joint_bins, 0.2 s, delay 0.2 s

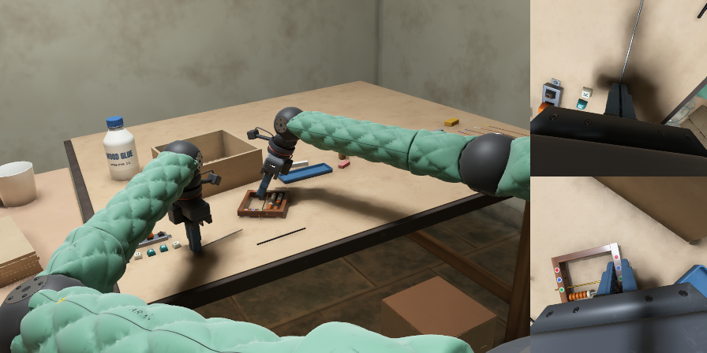R joints 74 7 -60 36 72 -69 -32, 1129 -31 23, 26 35 -90, 81 -59 0, 12. L joints 74 31 -75 71 74 -91 -40, 963 213 17, 0 -1 -100, -98 -20 0, 2. Torso joints 590. Camera 19 431 597, 84 -36 -41, -42 -90 -8

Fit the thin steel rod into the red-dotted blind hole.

127 136 126 147 120 127 157 0 131 124 131 123 128 124 139 1 128
